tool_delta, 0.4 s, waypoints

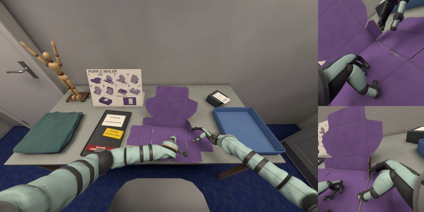R 213 625 321, -81 58 3, 16 17 97, 66, tips 13 0 104, 18 79 105, 3 78 105. L 98 685 278, 18 98 -2, -9 -1 -100, 27, tips 14 -13 90, 13 -67 91, 5 -36 63. Base. Head 0 45. Camera 685, 0 74 67, 100 0 0

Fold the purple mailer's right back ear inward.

R524502528512497491499t500500500i500499500m500501500 L498500504500500500502t499504499i500500502m500500500 B500500500 E500501
